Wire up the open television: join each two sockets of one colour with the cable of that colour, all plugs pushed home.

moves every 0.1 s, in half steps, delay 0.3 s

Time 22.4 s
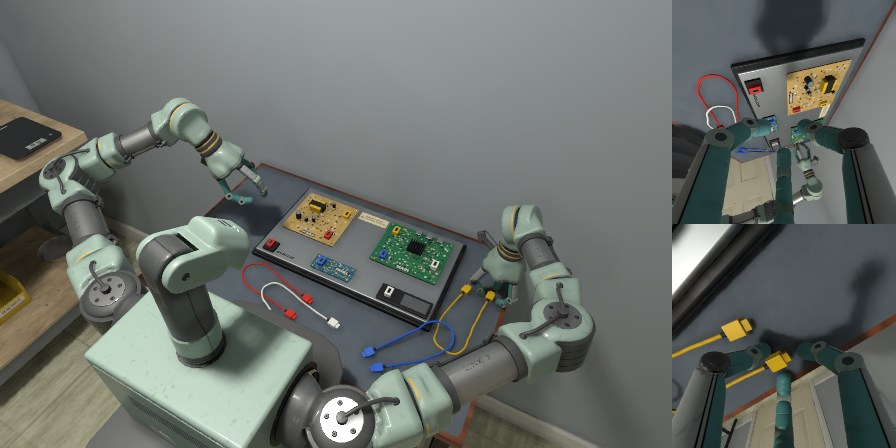C545 R600721414500600500599500489035t500475647i522513646m478513646e590654344 L454680458557582495510500600035t500526646i522487647m478487647e359654436

Rt500505500i496497500m504498500
Rt500505500i496498500m504497500
Rt500501500i496498500m500499500
Ri496498500
Ri495497500m499500500
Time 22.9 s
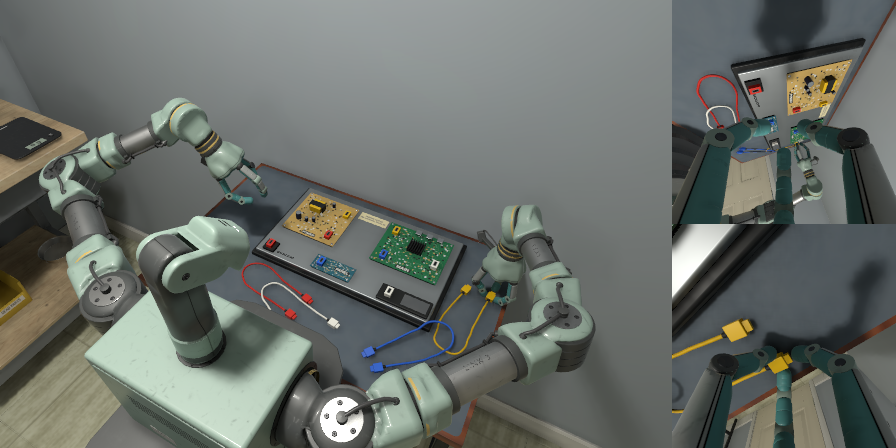C545 R599721414500600500599500489021t500482647i516509647m483510647e590654344 L454680458557582495510500600035t500526646i522487647m478487647e359654436

Rt500505498i496498498m505497498
Rt500509496i493496495m511494495
Rt500512495i490494493m515492493
hold
Ri491496496m512491494
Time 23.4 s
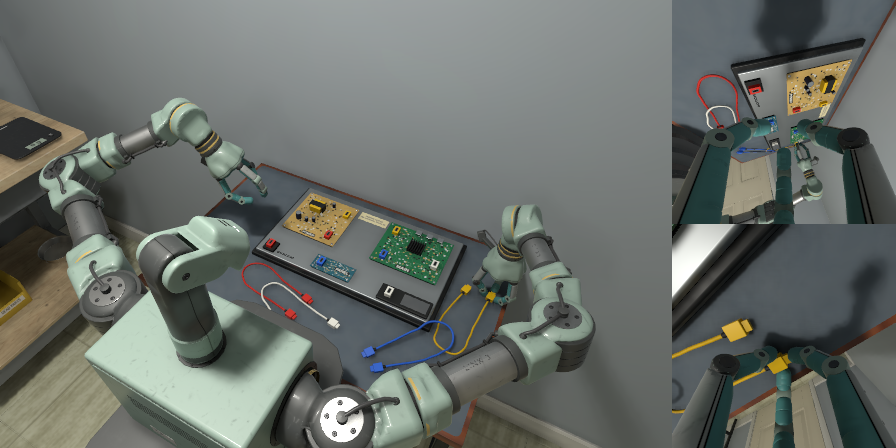C545 R600721414500600501599500489018t500482647i512507647m483510647e590654344 L454680458557582495510500600035t500526646i522487647m478487647e359654436

Ri493497497
R499500497
R499490497
R499476497
R497452497m512489493
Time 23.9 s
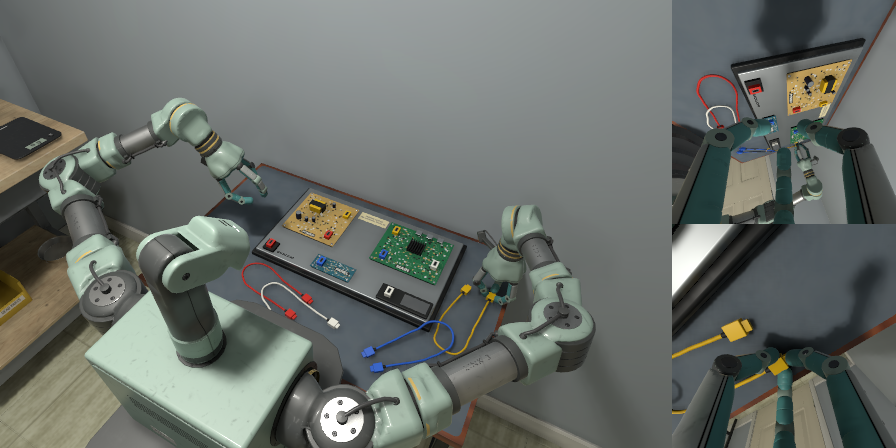C545 R600721414500600500599500489013t500485646i509505645m485510646e590654344 L454680458557582495510500600035t500526646i522487647m478487647e359654436

R494426498t500507497i499500500m508491495
R488396498m507491495
R484374499500502500500m508491495
R477356501501506503500m508490495
R472346502502512507500
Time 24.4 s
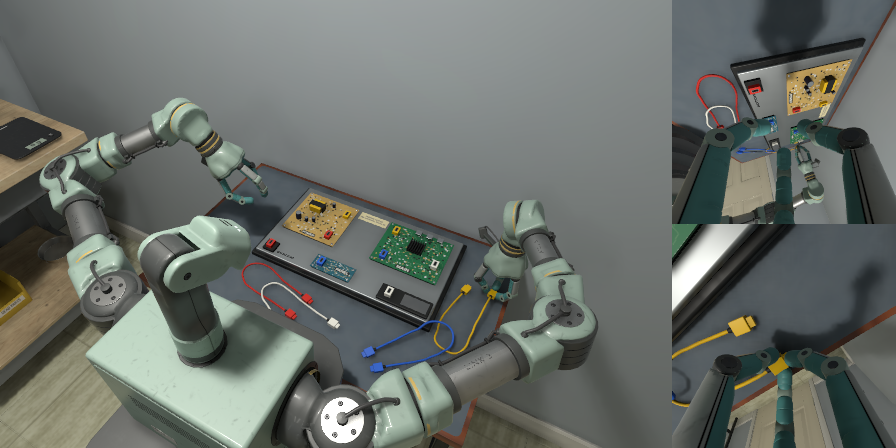C545 R600718414500600500599500489012t500485646i508505644m485510646e590651343 L454680458557582495510500600035t500526646i522487647m478487647e359654436

R468340500503520511500
R466340502505530516500t499508496i500500501m509490494
R464342501506540521500
R460346502508550528500t499509496m510489493
R449354503507556532500t499509496
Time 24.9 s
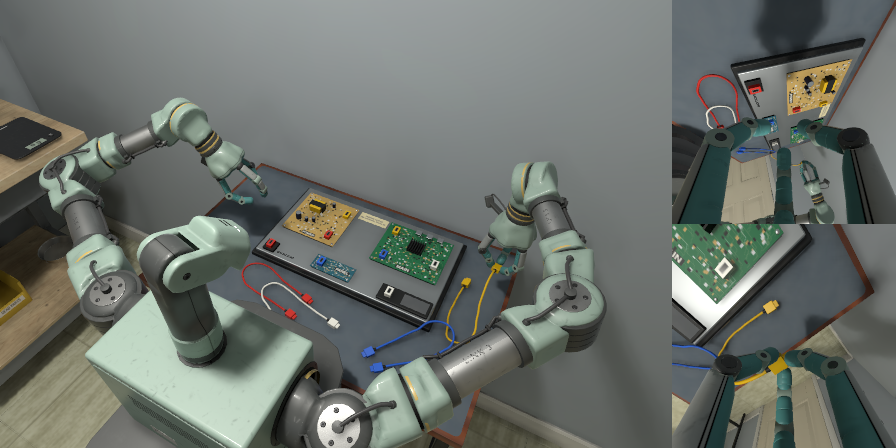C545 R595690414498600501599503484013t500485647i508505644m485509647e587637343 L454680458557582495510500600035t500526646i522487647m478487647e359654436

R436364503506560535500m510488493
R416380507503560537500t499510495 L501498496
R399394508501560538500t499510495 L501498496501500498500
R379410510498558539500t499510495 L509498492501498496500
R369422511496558541500t499510495 L517498486500494494500
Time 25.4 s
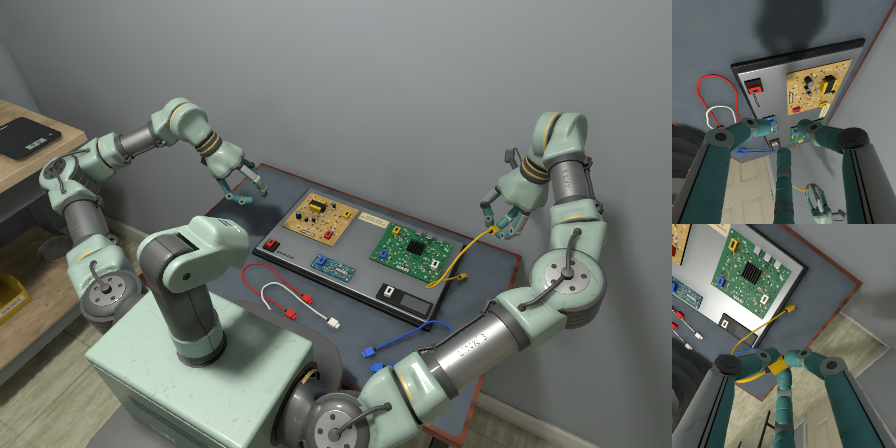C545 R587662415482598509587520455012t500484647i508505645m485509646e582624344 L454680458557582495510500600035t500526646i522487647m478487647e359654436

R360430512493558542500t499510495 L530500478501490492500
R357432513492556544500t499510495m510488493 L543502472499486489500
R357432513490556545500t499510495i500500499m511487492 L558502464500482485500
R357434513487554546500t499510495 L568502457501478484500
R360436512485552548500t499511495 L576502453502476482500
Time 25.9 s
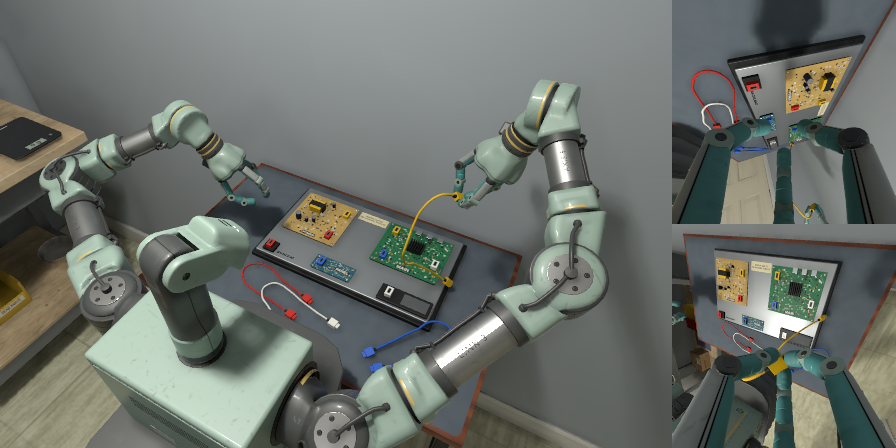C545 R565644418464591519557537426012t500485646i508505645m485509646e580621344 L456680457559581496508499600035t500526646i522487647m478487647e359655436

R364438511485548548500 L576502453500476479500
R379444510487542542500 L568502457500478481500
R396452509487536536500 L558502462499482483500
R421462504489526528500 L545500470500486487500
R444472503491518522500 L533500477499490489500
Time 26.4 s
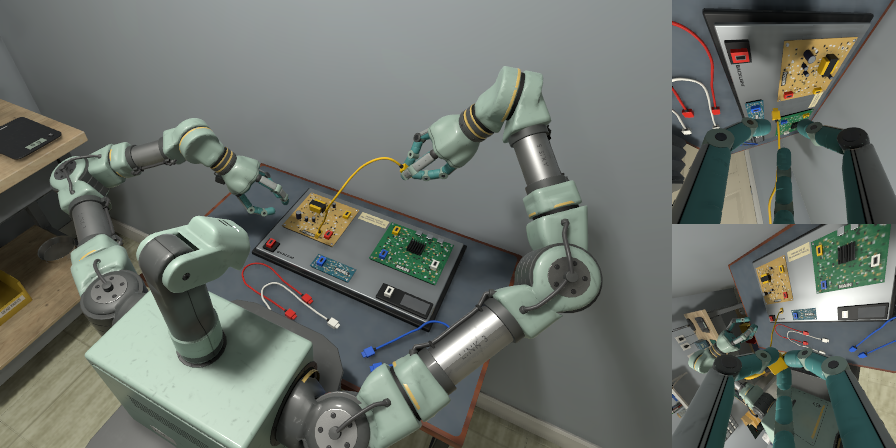C545 R537632421447580528516542410012t500485646i508505644m485509646e580624348 L469681450566575505494498600035t500526646i522487647m478487647e363657439

R466484500 L519498485
R484490499498506508500
hold
hold
hold
